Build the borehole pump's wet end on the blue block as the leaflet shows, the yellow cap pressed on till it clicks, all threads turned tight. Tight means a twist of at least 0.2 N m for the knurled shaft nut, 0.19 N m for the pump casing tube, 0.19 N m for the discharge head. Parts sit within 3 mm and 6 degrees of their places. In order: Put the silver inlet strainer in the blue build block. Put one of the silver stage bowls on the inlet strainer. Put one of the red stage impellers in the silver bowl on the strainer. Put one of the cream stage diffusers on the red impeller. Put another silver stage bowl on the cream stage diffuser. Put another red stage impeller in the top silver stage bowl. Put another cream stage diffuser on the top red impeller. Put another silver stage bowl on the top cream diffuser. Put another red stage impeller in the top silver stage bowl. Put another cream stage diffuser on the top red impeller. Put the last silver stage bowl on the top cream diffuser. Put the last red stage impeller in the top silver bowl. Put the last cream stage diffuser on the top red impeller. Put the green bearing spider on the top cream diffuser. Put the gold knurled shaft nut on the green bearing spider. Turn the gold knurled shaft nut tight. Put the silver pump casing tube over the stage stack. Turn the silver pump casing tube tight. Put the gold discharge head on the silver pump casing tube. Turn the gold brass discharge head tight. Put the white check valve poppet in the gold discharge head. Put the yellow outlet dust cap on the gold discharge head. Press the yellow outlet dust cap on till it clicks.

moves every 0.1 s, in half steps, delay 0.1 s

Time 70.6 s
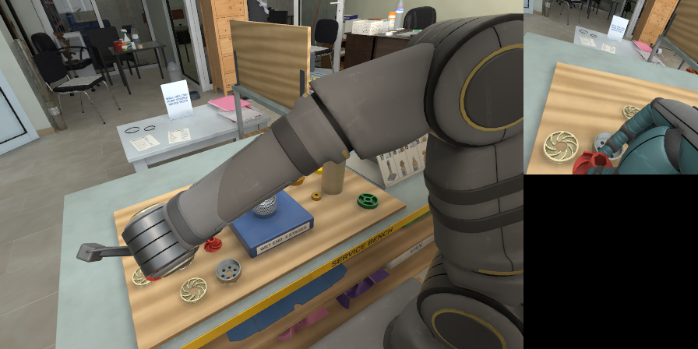C533 R449595329458591500501500600004t513526604i514549606m506537553e539520306

R567390569500504500500
R571394571
R573400577500504500500
R579410583
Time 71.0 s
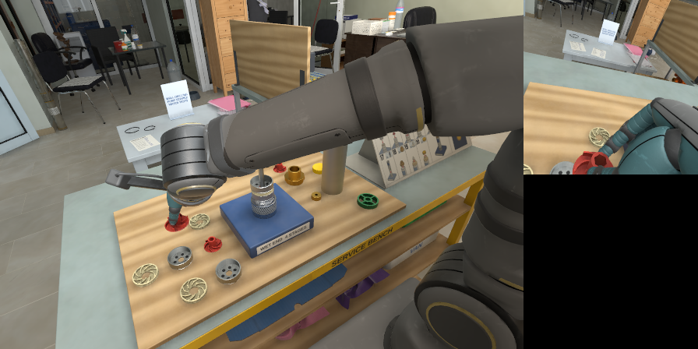C533 R459577340458591501503500600004t513526604i514549606m506537553e553517295

R586424591500504500500
R592440594
R596456600
R598472602500504500500
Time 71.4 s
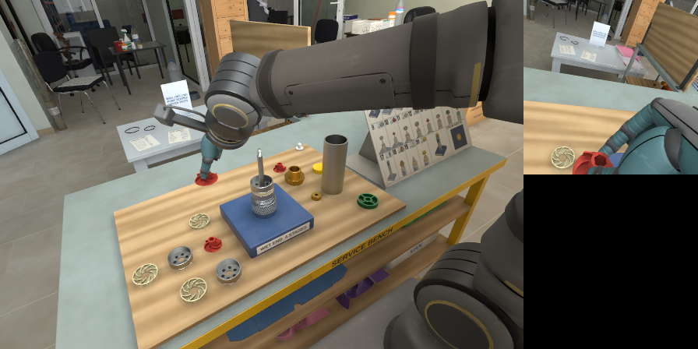C533 R473565354457590502505501600004t513526604i514549606m506537553e561517288

R600488604
R596498600
R581504585
R563504566500502498500
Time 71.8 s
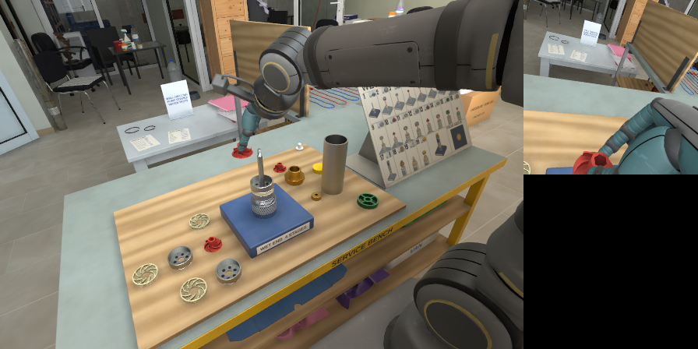C533 R487563368457590502506501600004t513526604i514549606m506537553e564518287

R538504541
hold
R506500508502502500500
hold
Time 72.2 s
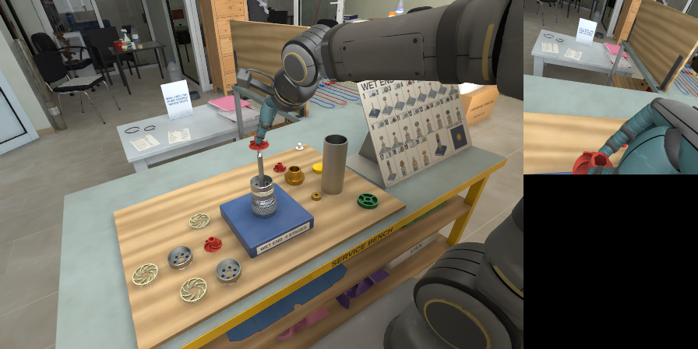C533 R495564377458591502507501600004t513526604i514549606m506537553e564518288

hold
R500500502
R498502502500498500500t502510497m500501499
R498504502500496500500
R498512500500494500500
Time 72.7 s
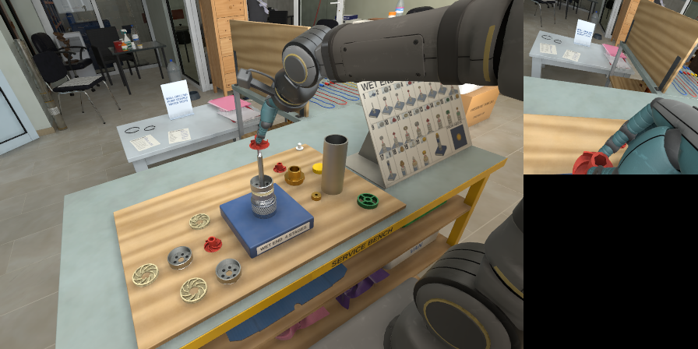C533 R495564377458591503507500600004t513526604i514549606m506537553e564518288

R500522500
R500532502
R500538502
R500548502
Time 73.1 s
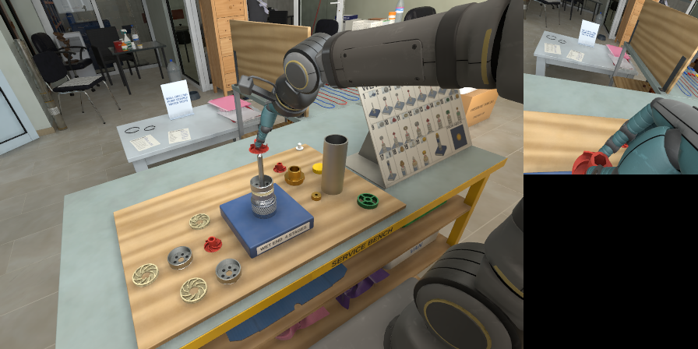C533 R495566377458591502505500600004t514526604i513549605m506538552e564518288

R500558502
R500572502
R500588502
R500590502
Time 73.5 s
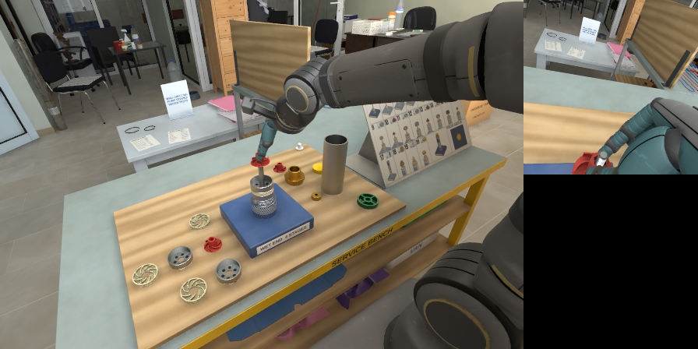C533 R495575377458591502505500600005t514525604i514548605m506538552e563517289

R500578502498500500500
R500554502
hold
hold
